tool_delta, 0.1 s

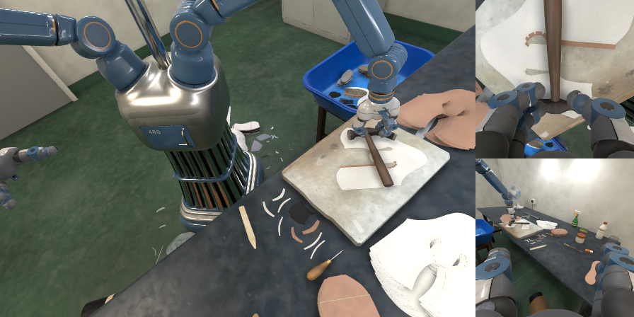R -571 378 322, 95 16 -27, -26 -7 -96, 115, tips 0 -72 116, 15 70 117, -15 70 117. L 297 631 536, 3 99 -11, -100 3 -6, 27, tips 0 28 116, 16 -21 116, -15 -22 117. Camera 731, -16 78 60, 98 20 0

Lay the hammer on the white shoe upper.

R500500499 L494521455513507501512t500504501i500492501m500493500
